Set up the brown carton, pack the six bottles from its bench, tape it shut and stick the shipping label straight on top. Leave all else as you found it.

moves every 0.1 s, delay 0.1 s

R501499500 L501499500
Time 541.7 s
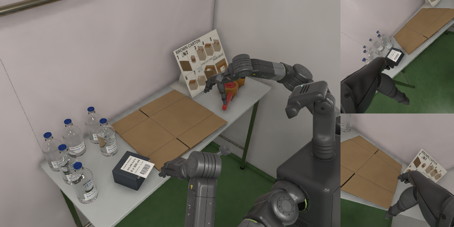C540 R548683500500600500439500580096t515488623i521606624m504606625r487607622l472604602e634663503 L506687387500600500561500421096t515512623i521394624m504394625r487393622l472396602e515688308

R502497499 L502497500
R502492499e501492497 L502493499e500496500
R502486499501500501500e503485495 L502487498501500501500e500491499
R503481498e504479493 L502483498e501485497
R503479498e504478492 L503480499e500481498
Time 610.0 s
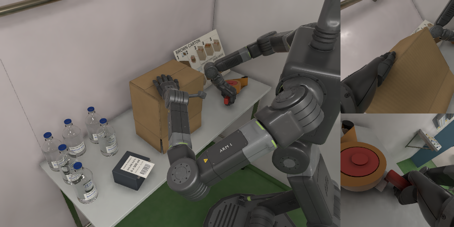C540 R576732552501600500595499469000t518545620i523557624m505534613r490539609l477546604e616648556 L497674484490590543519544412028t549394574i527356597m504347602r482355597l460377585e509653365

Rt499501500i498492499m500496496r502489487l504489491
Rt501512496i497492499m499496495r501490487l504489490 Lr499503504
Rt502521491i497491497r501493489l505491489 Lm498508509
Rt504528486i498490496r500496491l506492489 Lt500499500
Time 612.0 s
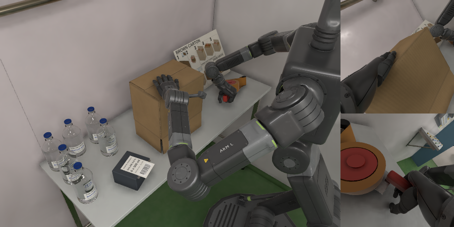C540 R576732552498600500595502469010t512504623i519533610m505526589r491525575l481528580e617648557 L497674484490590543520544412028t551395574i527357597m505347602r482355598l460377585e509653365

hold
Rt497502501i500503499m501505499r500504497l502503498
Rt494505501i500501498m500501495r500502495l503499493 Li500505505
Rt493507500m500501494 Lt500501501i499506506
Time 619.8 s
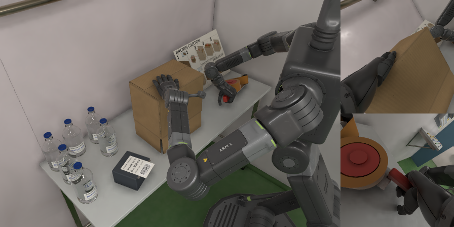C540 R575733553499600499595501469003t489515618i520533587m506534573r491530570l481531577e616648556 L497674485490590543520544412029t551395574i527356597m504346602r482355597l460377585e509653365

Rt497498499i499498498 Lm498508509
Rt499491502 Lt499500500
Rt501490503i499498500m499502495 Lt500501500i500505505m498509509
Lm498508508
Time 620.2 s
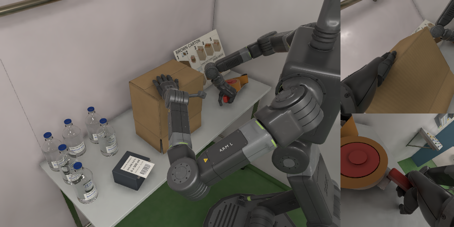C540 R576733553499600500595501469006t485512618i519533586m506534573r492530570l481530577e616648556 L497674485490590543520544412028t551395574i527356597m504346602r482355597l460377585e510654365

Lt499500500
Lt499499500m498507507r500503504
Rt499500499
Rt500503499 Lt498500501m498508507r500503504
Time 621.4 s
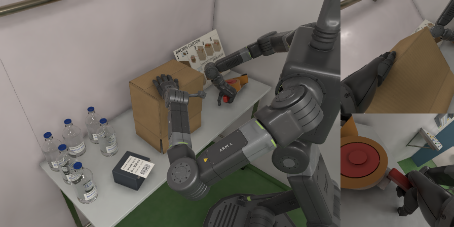C540 R575733553499600500595501469010t487508619i519533588m505533572r492530569l481530577e616648556 L497674485489590543520544412027t550394574i527357597m504347602r482355598l460377585e509654365

R499499499t500501500
Li500506507
Rt503508500i500498492m501503496r499502494l502499492 Lm499509510r500503503
Rt506523501l503498491
Rt508532500m500503496
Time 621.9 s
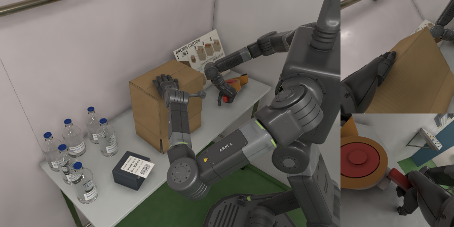C540 R575733553499600499595501469005t488513619i519533584m506533571r491530569l481530577e616648556 L497674485490590543520544412028t550394574i527356597m504347602r482355597l460377585e509654365

Rt510535496i500498497 Lm499508509
Rt511534492
Rt512533489i499498499
Rt511525491i499497498
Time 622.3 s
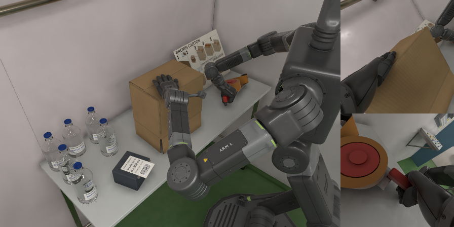C540 R575733553499600499595501469000t496546617i520534584m506535571r491531568l481530577e616648556 L497674485490590543520544412028t550394574i527356597m504346602r482355597l460377585e510654365

Rt505512498
Rt503507499
Li500506506
Rt505514496 Lm499508508
hold
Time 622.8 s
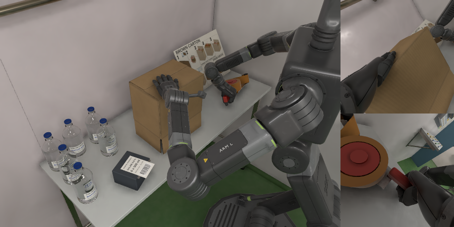C540 R575733553499600500595501469000t497545618i520535586m506536572r491531568l481530577e616648556 L497674485490590543520544412028t550394574i527357597m504347602r482355597l460377585e510654365

hold
R499495500t504514496 Lm499508507
R499489500
R498480500t504513496 Lt499500501m499508508
R499472501
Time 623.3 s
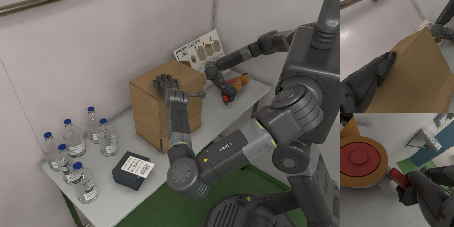C540 R575729552499600499595501469000t497545618i520535586m506536572r491531568l481530577e617646557 L497674485490590543520544412028t550394574i527357597m504347602r482355597l460377585e510654365

R498465501503501500500
R498463501505502501500 Lt500501501m499508509
R496461503510505505500 Lt501501501
R495460506515508508500 Lt500501501i501506506
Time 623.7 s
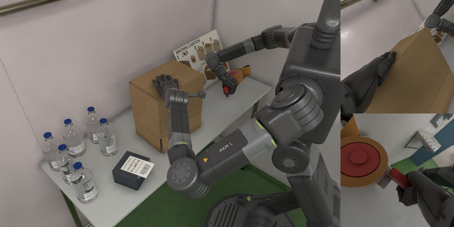C540 R575715553495600505594506466000t497545618i520535586m506536572r491531568l481530577e622640561 L497674485490590543520544412028t550395574i527357597m504347602r482355597l460377585e510654365

R493458508519510511500 Lt502501501m499508508
R492457509520512513500
R491457510520513515500 Li500506506
R491457510519514516500 Lt499500500
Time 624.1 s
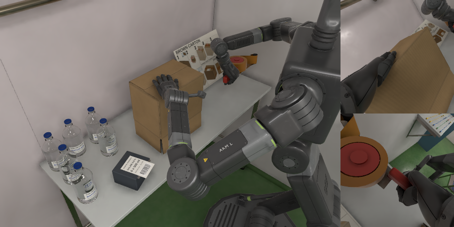C540 R571697559480592533583534457000t497545618i520535586m506536572r491531568l481530577e631631563 L497674485490590543520544412028t552395575i527357597m505347602r483355597l460377585e509654365

R490456510518514517500 Lt499500500i500506507
R490456510517514517500
R489456511516514518500 Lt501501500
R488457511515514519500
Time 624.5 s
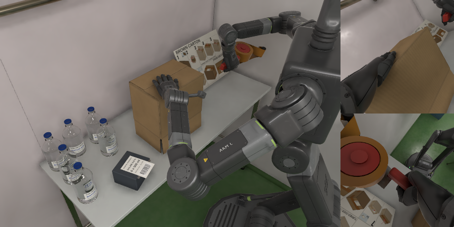C540 R567678564467574559560565453000t497545618i520535586m506536572r491531568l481530577e638624564 L497674485490590543520544412028t550395574i527357597m505347602r483355597l460377585e509654365

R487456512513514520500 Li499506506
R487456512512514521500 Lt501500501
R486456513511513521500 Lt502500501m498508508
R485456513510512521500 Lt500500501
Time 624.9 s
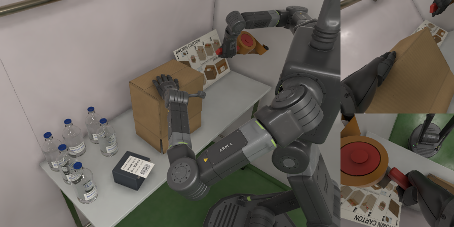C540 R562660570461550577526586457000t497546618i520536586m506536572r491531568l481530577e642620564 L497674485490590543520544412028t552395574i527357597m504347602r482355597l460377585e509654365

R484455515508512522500 Lt500501500
R483456515507512523500e503490500
R481456516506511524500
R481456516505510525500 Lt500500501
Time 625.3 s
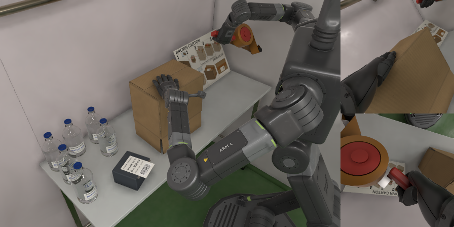C540 R555640577462528588487593465000t497546618i520536586m506536572r491531568l481530577e644616564 L497674485490590543520544412028t550395574i527357597m504347602r483355597l460377585e509654365

R480456516504509525500 Lr500503504
R480456517503508525500 Lt499499500
R478455517502507526500
R478456517501505526500 Lt499500500r500502503
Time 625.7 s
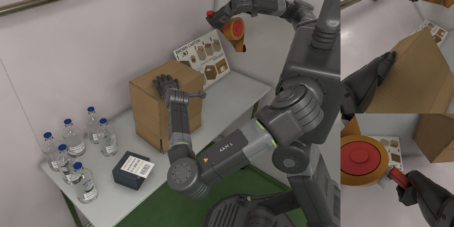C540 R548621585467510594448581473000t497546618i520536586m506536571r491531568l481530577e644615564 L497674485490590543520544412028t551394574i526357597m504347602r482355598l460377585e510654365

R478458517500504525500 Lt500501501
R481462515500503522500 Lr500504504
R485470511500502517500 Lt500500501r500506506
R489481507500501511500 Lr500504505
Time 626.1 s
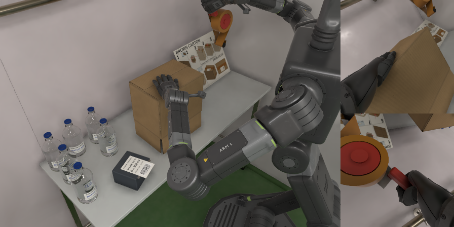C540 R541606592470500595423559476000t497546618i520536586m506536571r491531568l481530577e642615565 L497674485490590543520544412028t551395574i527357597m504347602r482355598l460377585e509654365

R494490503 Lm499507508r500502502
R497496500 Lt500501500
Lt499501500r500503504
Lt502502500m499507507r500502502
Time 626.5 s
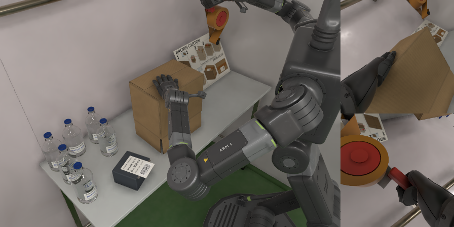C540 R540603593470498595420555476000t497546618i520536586m506536571r491531568l481530577e641616565 L497674485490590543520544412028t549394574i527357597m505346602r482355597l460377585e509654365

Lt504502501m499506506
Lt504501501r500501501
R498500500 Lt504502501i499505506m498508508r500502503
R498500499 Lt501500500
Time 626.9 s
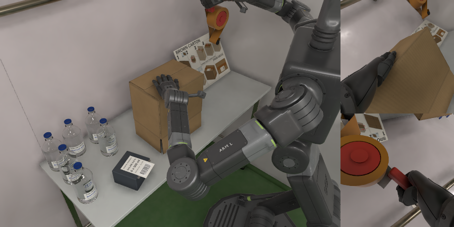C540 R540603593470498595420555476000t497546618i520536586m506536571r491531568l481530577e641615565 L497674485490590543520544412029t552395574i527356597m505346602r483354597l460377585e509653365

Lt499500500r499501501
R498500499 Lt500500501r499502502
Lt500500501r499503503
Lr500502502
L499513498r500502501
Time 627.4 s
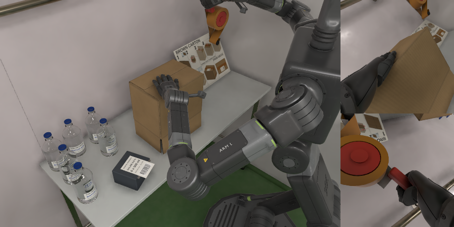C540 R540604593470498595420555476000t497546618i520536586m506536571r491531568l481530577e641616565 L497674485489590543520544412028t552395574i526356597m504347602r482355598l460377585e510654365

L499513499r500502501 B500501500
L500513501t500501500i500506505r500502500 B500502501
L501513502 B500504501
L502513503494500498500t499500500i500505505r500501499 B499505501
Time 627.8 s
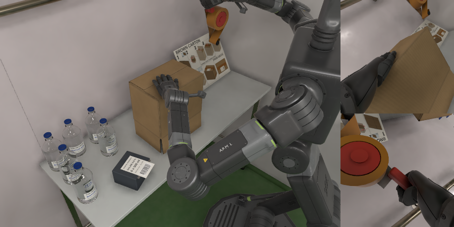C540 R539604592470498595420555476000t497546618i520536586m506536571r491531568l481530577e640616564 L496674485490590543520544413028t551395574i527357597m504347602r482355597l460377585e509654365

L502513505t501500500i500506506m499507507 B499507502
L503513506r500499498 B499508502
L504513508t500500501 B499509502
L503513509495500499500m499508508r500499498 B498510503
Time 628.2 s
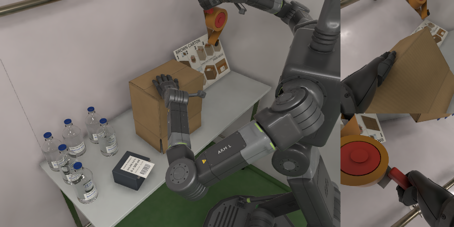C540 R537604589470498595420555476000t497546618i520536586m506536571r491531568l481530577e639616562 L497675485490590542520544412028t551395574i527356596m504346601r482355595l460377585e508655366

L504513511495501499500t500501501i500505506r500500502 B498511504
L504513512t499501501m499508509r500499501 B498512503
L505512513t499500501i500507507r500501503e497500518 B499512503
L506513514495501499500t500501501i500506507e497500519 B498513504
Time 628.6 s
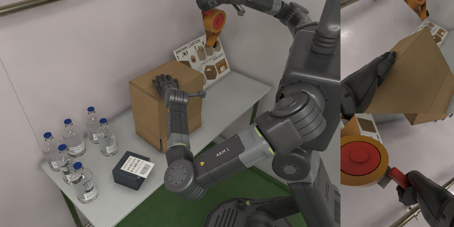C540 R534603583469498595421556475000t497546618i520536586m506536571r491531568l481530577e636616557 L497675485490590542520544412028t550395574i527356596m504346601r482354596l460377585e507656366

L506513516i500506507 B498515504
L507513516t501501501m500508509 B498515504
L507513517495501499500t501500501r501501501 B498516504
L507513518m500509509 B497516505
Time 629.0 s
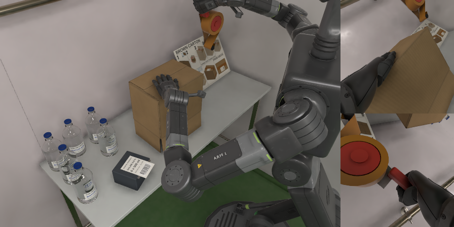C540 R530603576467498595421556474000t497546618i520536586m506536571r491531568l481530577e632616551 L497675485490590543520544413029t551395574i526356597m504346602r482354596l460377585e506657366

L508513518494501499500t501501500i500506506m500510509r501502502 B498517505
L508513519494501499500m500509509 B498517505
L508513519t501501500i501506506m501508508 B498517504
L508513519494501499500 B497517505
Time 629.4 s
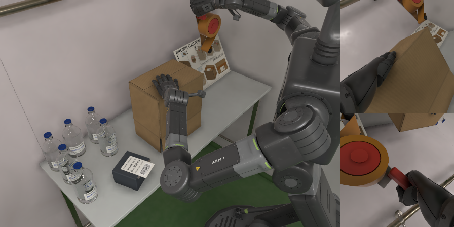C540 R526604568466498594421556473000t497546618i520536586m506536571r491531568l481530577e628616545 L496675485490590543521544413028t550395574i527357597m504347602r483355597l460377585e505658366

L509513519494501499500t501500501r500502502 B497517505
L509513519t500500501 B497517505
L508513519495501499500m500509509 B498517504
L508513519494502499500t500501500r500502503 B498517504
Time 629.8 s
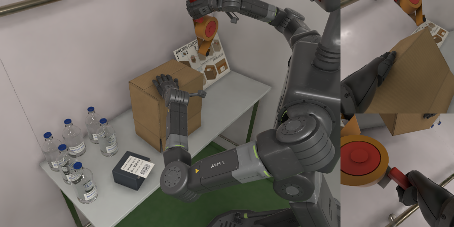C540 R522604560465498594422555472000t497546618i520536586m506536571r491531568l481530577e625616538 L497675485490590543521544413028t551395574i526357597m504347602r482355597l460377585e505658367

L508513519 B498517505
L508513518m501508509 B498516505
L508513517494501499500t501500501 B498515504
L507513516t503501501m501509509 B498514504
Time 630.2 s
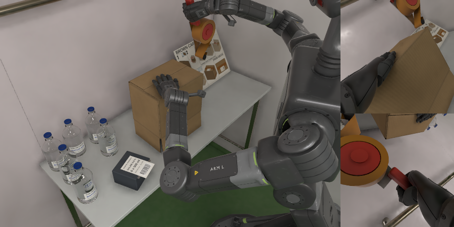C540 R518604552464498593422556471000t497546618i520536586m506536571r491531568l481530577e621616532 L497675485490590543521544413028t550395574i526357597m504346602r482355597l460377585e505658367

L507513516494501499500t501500500m501508508 B498514504
L507513515494502499500t500501500i502506506 B498513504
L506513513m502509509 B498512503
L506513512 B498511503
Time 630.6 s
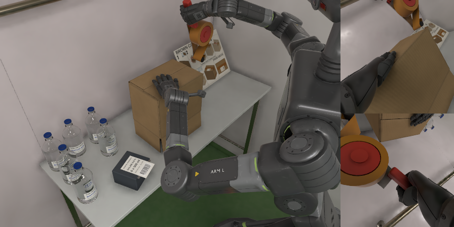C540 R515604547463498593423556470000t497546618i520536586m506536571r491531568l481530577e619616528 L496675486490590543521544413028t550395574i526357597m504347602r482355597l460377585e506657367

L506513511t503501501 B499511502
L506513510494501499500i501506507 B499509502
L505513508 B499508502
L504513507t500500501 B499506502
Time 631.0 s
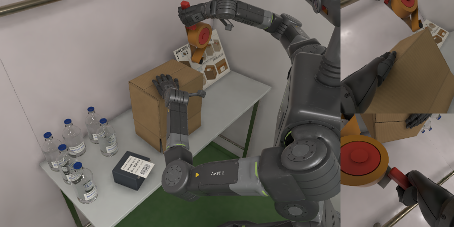C540 R512603541462498592423556469000t497546618i520536586m506536571r491531568l481530577e616616523 L497675486490590543521544413029t552395574i527357597m504347602r482355597l460377585e507656367

L504513506t499500500i502506506r501502502 B499506502
L503513504i502505505m502508508 B499504501
L502513502 B499503501
Lr501503503
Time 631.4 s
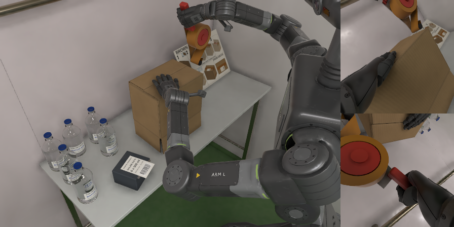C540 R512603539461498592423556469000t497546618i520536586m506536571r491531568l481530577e616616521 L497675486490590543522544413028t551395574i527357597m504347602r483355597l460377585e507656366

L499500499500500500500r500503503 B500499500
hold
Lt501500500m501507507
Lt503500500r500499499
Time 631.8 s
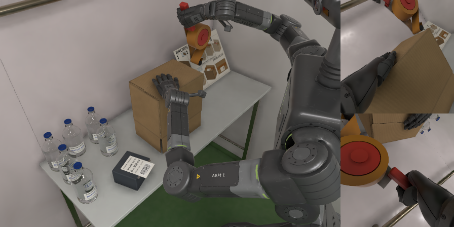C540 R512604541462498592423556469000t497546618i520536586m506536571r491531568l481530577e616616522 L497674487490589545522546414026t551395574i528359599m506350605r483357599l460377585e507657366

Lt502500500i499502503m500505505r500498498
Lt503501500i499502502m499504504
hold
Li498502502m499503503
